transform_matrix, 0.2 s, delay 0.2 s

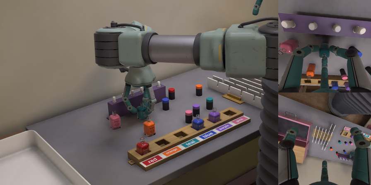R 433 -130 300, 0 0 -100, 0 100 0, 142, tips 0 -82 147, 71 41 147, -71 41 147. L 554 300 37, 0 0 -100, 72 -69 0, 32, tips 0 23 146, 21 -13 147, -21 -12 147. Base. Camera -531 749 616, 85 -34 -41, -40 -91 -6
right matrix: -1.000 0.003 -0.003 0.433 0.003 1.000 0.001 -0.130 0.003 0.001 -1.000 0.300; gripper: 0.142; thumb: 0.000 -0.082 0.147; index: 0.071 0.041 0.147; middle: -0.071 0.041 0.147
left matrix: 0.694 0.720 -0.001 0.554 0.720 -0.694 0.000 0.300 -0.001 -0.001 -1.000 0.037; gripper: 0.032; thumb: 0.000 0.023 0.146; index: 0.021 -0.013 0.147; middle: -0.021 -0.012 0.147
base: 0.000 0.000 0.000

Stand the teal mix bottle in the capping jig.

right matrix: -1.000 0.003 -0.002 0.433 0.003 1.000 0.001 -0.130 0.002 0.001 -1.000 0.300
left matrix: 0.694 0.720 -0.001 0.554 0.720 -0.694 0.000 0.300 -0.001 -0.001 -1.000 0.049; gripper: 0.013; thumb: 0.000 0.014 0.143; index: 0.010 -0.006 0.141; middle: -0.010 -0.006 0.142
